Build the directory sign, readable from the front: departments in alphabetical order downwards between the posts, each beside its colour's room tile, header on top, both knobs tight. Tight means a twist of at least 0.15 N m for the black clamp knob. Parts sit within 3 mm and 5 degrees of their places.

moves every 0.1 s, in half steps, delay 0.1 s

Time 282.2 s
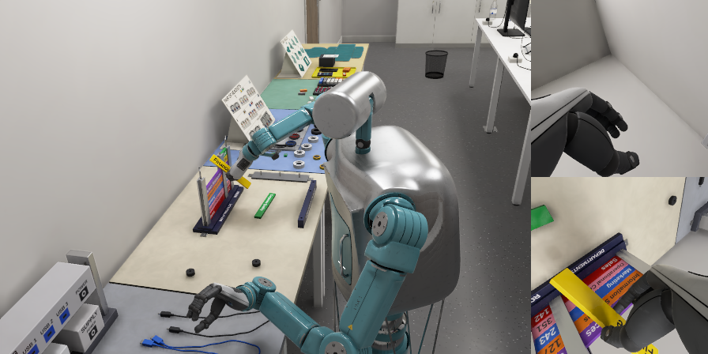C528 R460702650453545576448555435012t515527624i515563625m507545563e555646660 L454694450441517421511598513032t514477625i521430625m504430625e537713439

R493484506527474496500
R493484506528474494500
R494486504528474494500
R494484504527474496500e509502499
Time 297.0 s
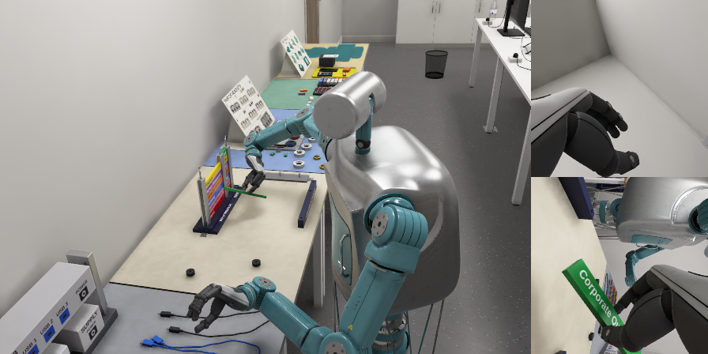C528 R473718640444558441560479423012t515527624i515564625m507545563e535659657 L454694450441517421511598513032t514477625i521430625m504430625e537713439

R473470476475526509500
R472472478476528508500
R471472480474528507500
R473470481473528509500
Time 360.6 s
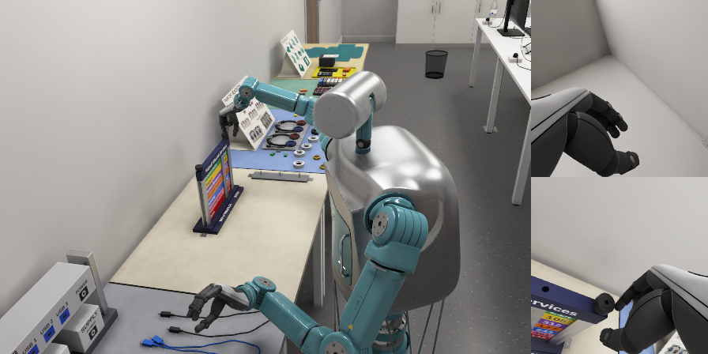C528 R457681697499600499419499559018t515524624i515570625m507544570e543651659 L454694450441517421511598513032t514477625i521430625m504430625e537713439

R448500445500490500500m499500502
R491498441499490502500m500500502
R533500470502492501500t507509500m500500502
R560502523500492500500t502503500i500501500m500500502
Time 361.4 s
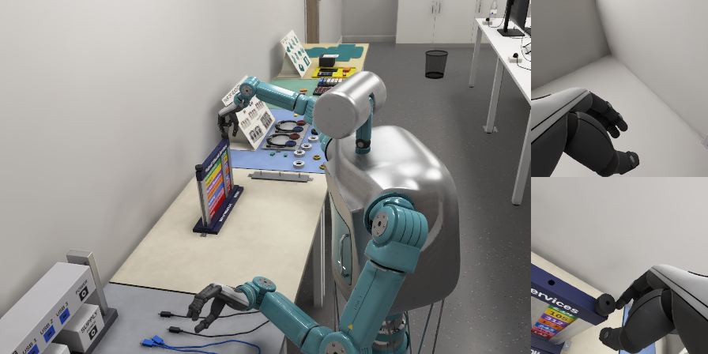C528 R456682697499600499412500547018t516524624i515572625m506543574e542650659 L454694450441517421511598513032t514477625i521430625m504430625e537713439

R456500437500490500500
R497498441500490500500
R537500476502492501500t506508499
R556502533500492500500t502503500
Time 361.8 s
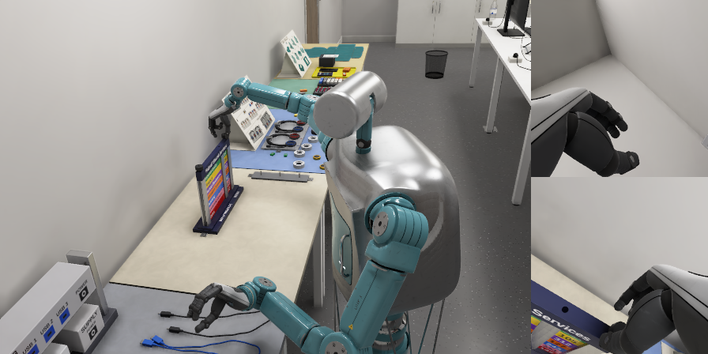C528 R449681688500600500408500540021t514521625i515570625m506543574e538648658 L454694450441517421511598513032t514477625i521430625m504430625e537713439

R541500566500490500500t500501500
R499504558501492498500
R458502520500492500500i500494499
R445500465500490500500i500498500
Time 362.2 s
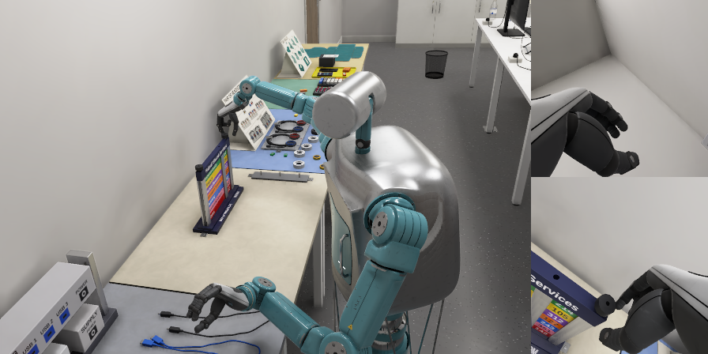C528 R455682697500600500406500534018t515524624i515571625m506543574e540649659 L454694450441517421511598513032t514477625i521430625m504430625e537713439

R464498432500490500500i499500500
R508498441500490500500
R542500482500492500500t505508499e546530508 Le500500500
R552500538t501502500
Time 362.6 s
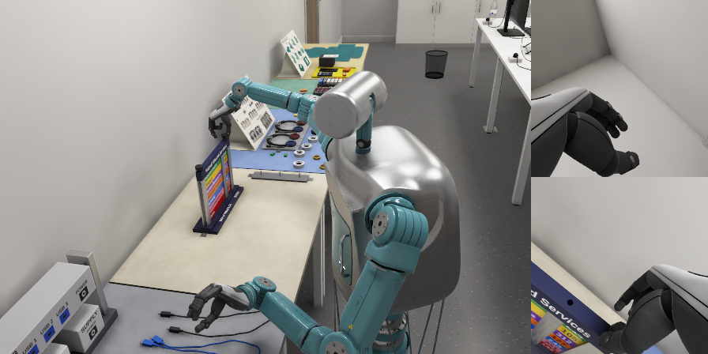C528 R450682688500600500404500527020t514521625i515570625m506543574e538648658 L454694450441517421511598513032t514477625i521430625m504430625e537713439

R531500568
R491504556i501495499
R456500515i501495499
R449500460i500498500
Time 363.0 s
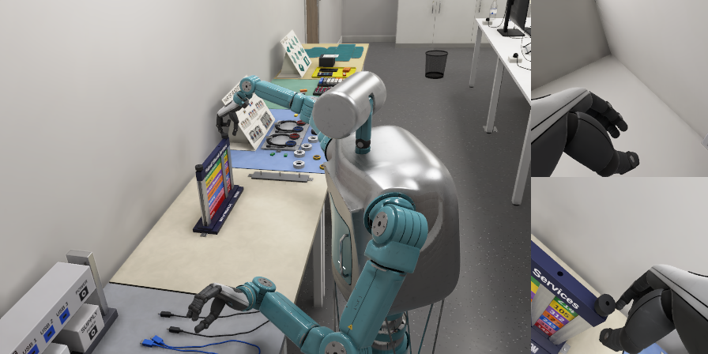C528 R455682698500600499403500525019t515523624i515572625m506543574e538649658 L454694450441517421511598513032t514477625i521430625m504430625e537713439

R469502432
R509500444
R542500482t507509499
R552500538t502503500
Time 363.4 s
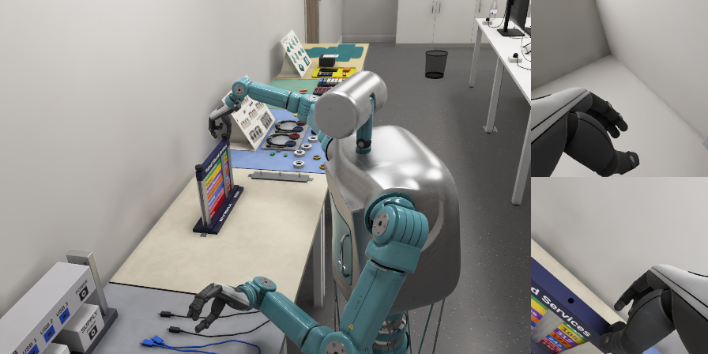C528 R450682688500600500403500525021t513521625i515570625m506543574e538648658 L454694450441517421511598513032t514477625i521430625m504430625e537713439

R533500569
R492504559
R460500525i500494499
R462498504i500499500
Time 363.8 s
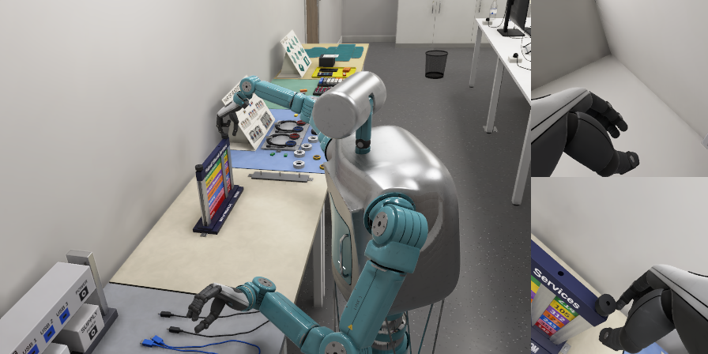C528 R455682698500600499403500525018t516524625i515571626m506543574e539649658 L454694450441517421511598513032t514477625i521430625m504430625e537713439

R485500500502500501500
R499500502
hold
R495500490
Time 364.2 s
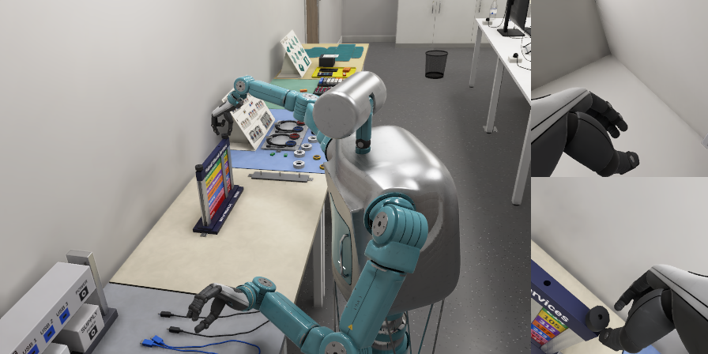C528 R450682698500600500403500525018t516523625i515571626m506543574e534646657 L454694450441517421511598513032t514477625i521430625m504430625e537713439

R485500456
R484500431
R510498442
R539500479t507508499
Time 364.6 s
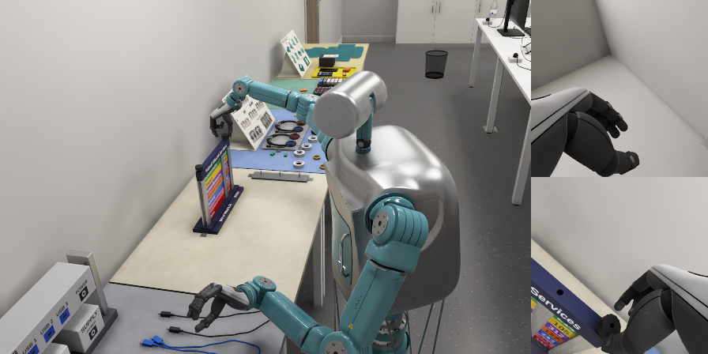C528 R449682691500600500403500525025t510516625i515571626m506543574e536647658 L454694451440517422511598513032t514477625i521430625m504430625e537713439

R550502537t502503499e529520503
R532500571e493500497
R492504559t499499500e460478493
R457500515i500495499e448466490
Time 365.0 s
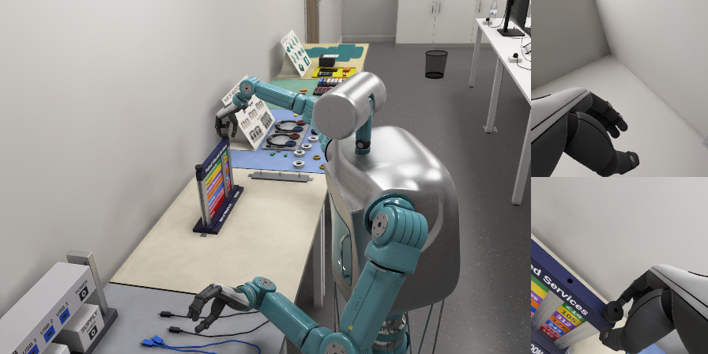C528 R456682695500600500403500525019t516524624i515575626m506543574e541651659 L454694450441518421511598513032t514477625i521430625m504430625e537713439

R449500460
R467500431i500499500
R509500444
R542502482t505509500e547534506
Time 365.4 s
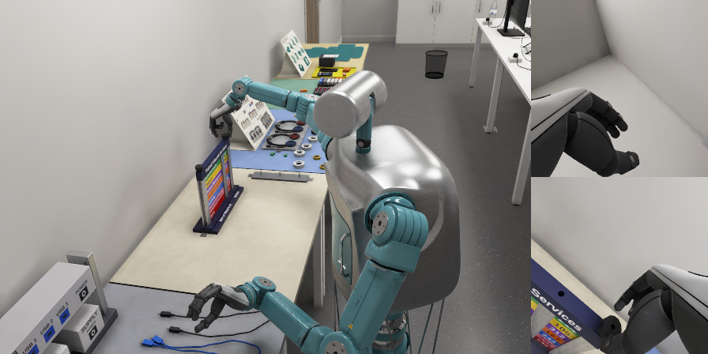C528 R449682691500600500403500525025t511516625i515570625m506543574e536647658 L454694450441517421511598513032t514477625i521430625m504430625e537712439

R552500538t502503500e528524505
R533500569
R492502559t500499500
R457500517i500494499
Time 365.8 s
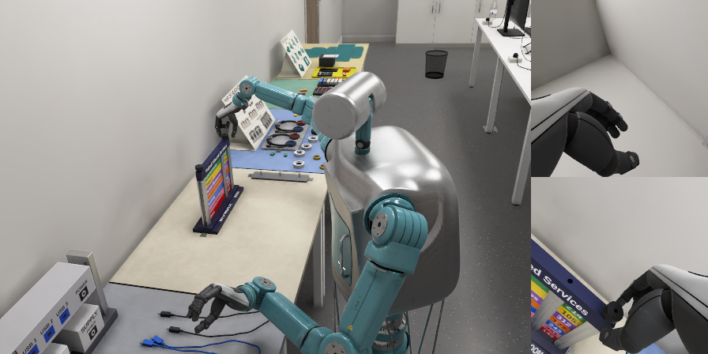C528 R456682695500600500403500525020t516524624i515575626m506543574e541651659 L454694450441518421511598513032t514477625i521430625m504430625e537713439

R447500460i500499500
R468502429
R509498444t505504500
R542500482t508509500
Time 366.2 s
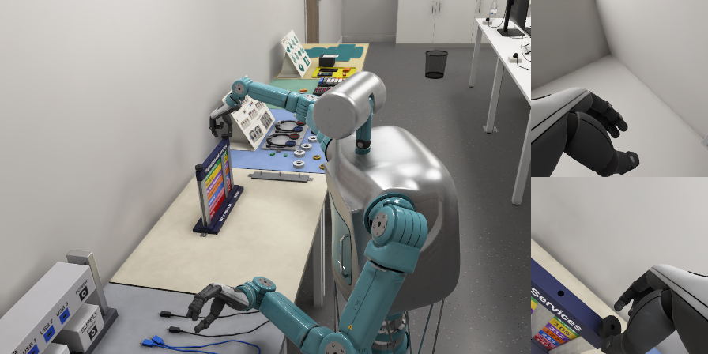C528 R449682691500600500403500525025t509516625i515571626m506543574e536648658 L454694450441517422511598513032t514477625i521430625m504430625e537713439

R550500537t503504500
R533500569t500501500
R491502561
R462504526t499499500i499493499
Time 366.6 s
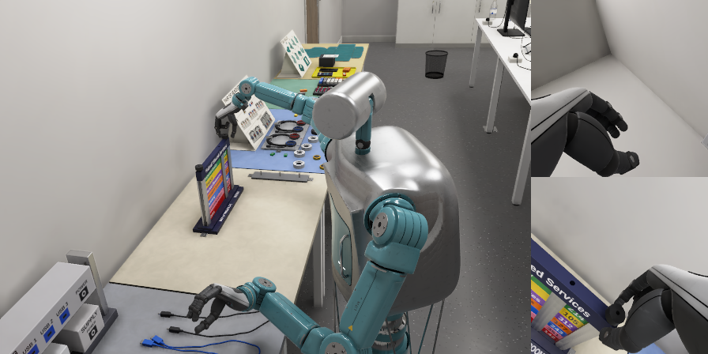C528 R455682694499600500403500524020t516524625i517576627m506543574e541650659 L454694450441518421511598513032t514477625i521430625m504430625e537713439

R450500463i500498500
R468498429i500499500
R508498441t506502500
R540496470t516504501
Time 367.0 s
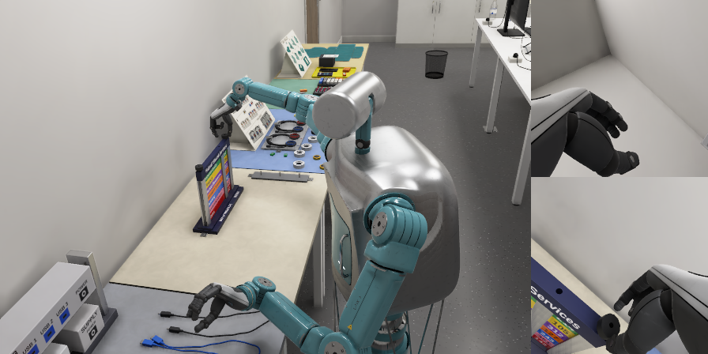C528 R449683692501600501403500525021t500521623i516570626m506543574e536648658 L454694451440517422511598513032t514477625i521430625m504430625e537713439

R547496527t513504500
R532500571t503501500
R492504564
R465506535t498499500
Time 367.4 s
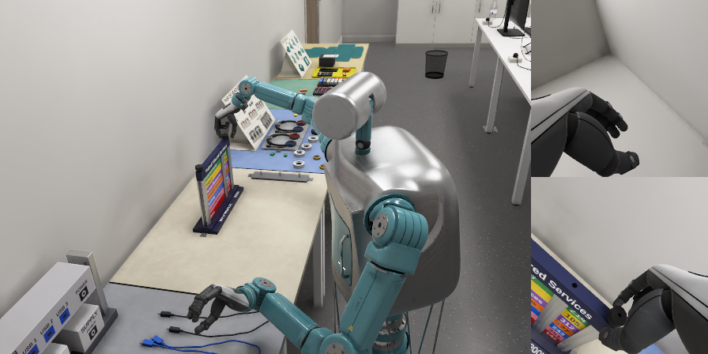C528 R454681692499600499403500523019t517524624i519573627m506543574e541650659 L454695449441518421511598514032t514477625i521430625m504430625e538713439

R450500468
R468500429t499500500
R508498441
R540496475t515505501e546534508 Le500498500
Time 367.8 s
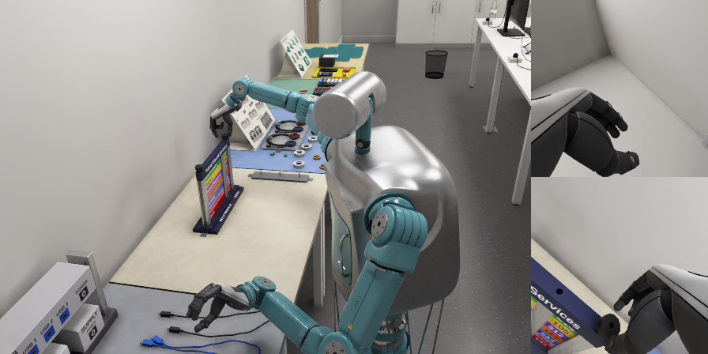C528 R449683692500600500403500525023t502519623i516570626m506543574e536648658 L454694451440517422511598513032t514477625i521430625m504430625e537713439

R548498532
R533502563t502501500
R502506537t499500500
R481506505
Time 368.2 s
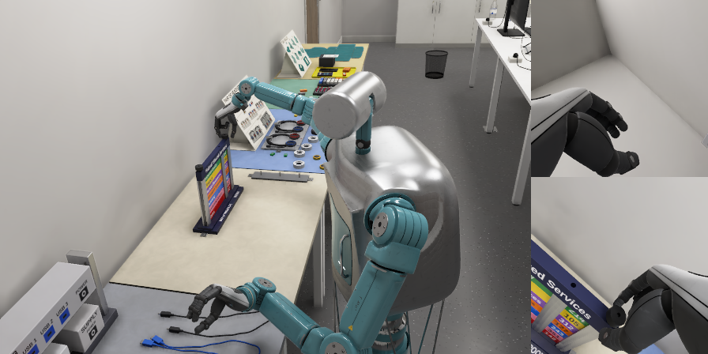C528 R454681692499600499403499523020t517523624i518574627m506543574e541651659 L454695449441518421511598514032t514477625i521430625m504430625e538713439

R478502485i498495498
R489500489i499499499
hold
hold
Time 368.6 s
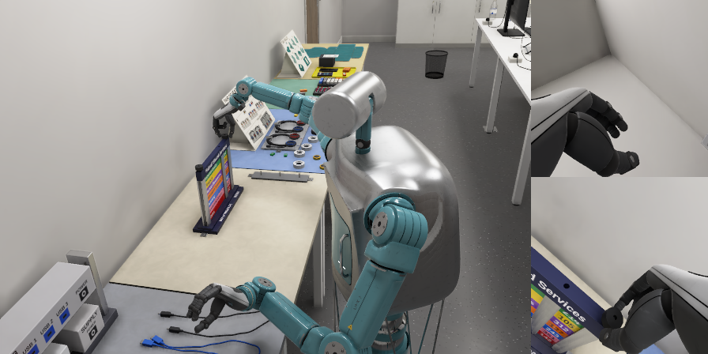C528 R452682693500600500403500525018t515523624i515569625m506543574e539649658 L454694450441518422511598513032t514477625i521430625m504430625e537713439

R500500500
hold
Rt500504500i501496500
hold
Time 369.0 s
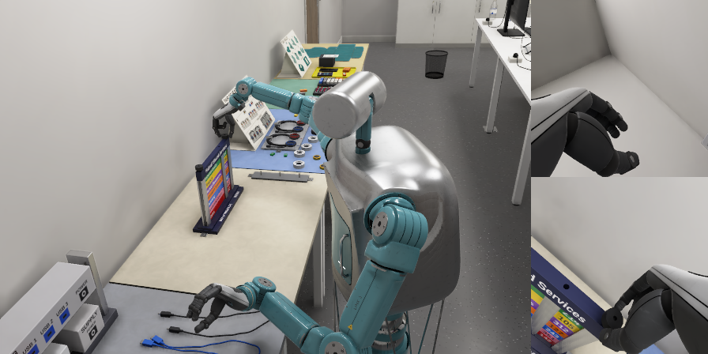C528 R452682693500600500403500525018t515523624i515570625m506543574e539649658 L454694450441517421511598513032t514477625i521430625m504430625e537713439

Rt500504500i500496500
Rt499500500i500501500
Rt500512497i501489497m500500499
Rt502525492i503477492m500500497
Rt504532487i505470487
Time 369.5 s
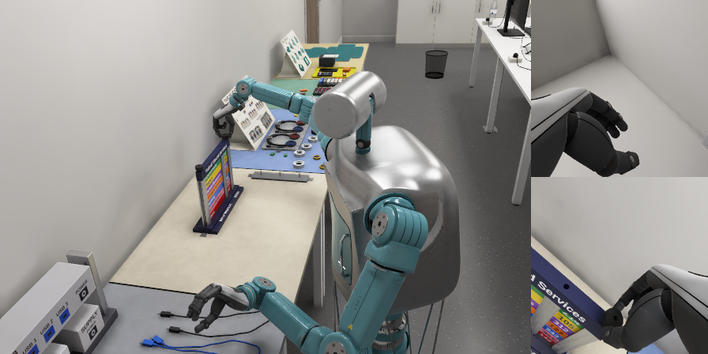C528 R452682693500600500403500525012t515527624i515566625m506543573e539649658 L454694450441517421511598513032t514477625i521430625m504430625e537713439

Ri505471488m500500497
R498500499500510500500t503531487i506470487m500500497
R498500499500526500500m500500497
R499500497500536500500m500500497
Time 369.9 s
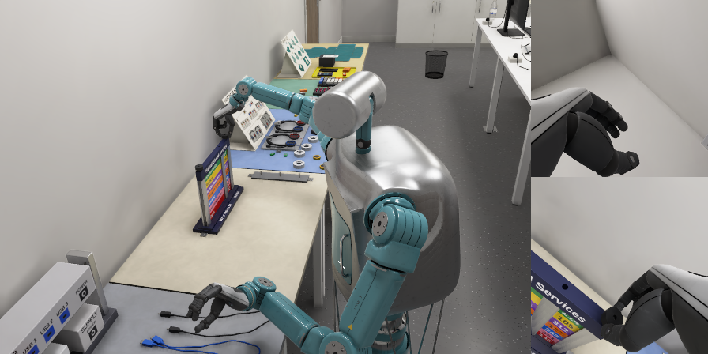C528 R452682693500600500405500530010t516529624i515565624m506543569e539650658 L454694450441517421511598513032t514477625i521430625m504430625e537713439

R500500500500540500500m500500497
R499500502500540500500
R501500503500540500500t508531488m500500497
R501500503500540500500i505472488
